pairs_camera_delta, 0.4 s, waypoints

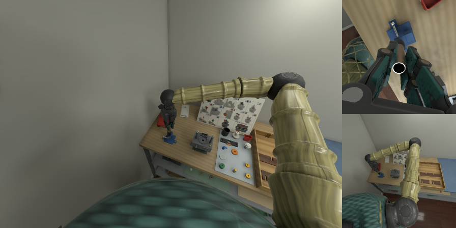R -12 76 754, 0 69 72, 88 -35 33, 17. Base. Head 3 46. Camera 1656, 0 -69 -72

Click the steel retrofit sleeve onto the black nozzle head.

position x=+0 y=+0 z=-1 rotation rx=-0.5 ry=+0.0 rz=+0.0 grip=+29 | base forward=+0 left=+0 turn_left=+0.0
